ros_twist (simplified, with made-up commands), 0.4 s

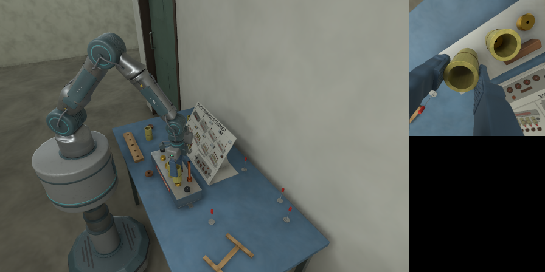R 431 -299 168, 0 0 -100, 75 66 0, 42. Base. Camera 113 -1123 1009, 39 70 -60, 88 -47 1

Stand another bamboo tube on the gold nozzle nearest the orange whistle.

twist: {linear: {x: 0.002, y: 0.000, z: -0.007}, angular: {x: 0.00, y: 0.00, z: 0.00}}
gripper: {position: 0.033}
cmd_vel: {linear: {x: 0.000, y: 0.000}, angular: {z: 0.000}}
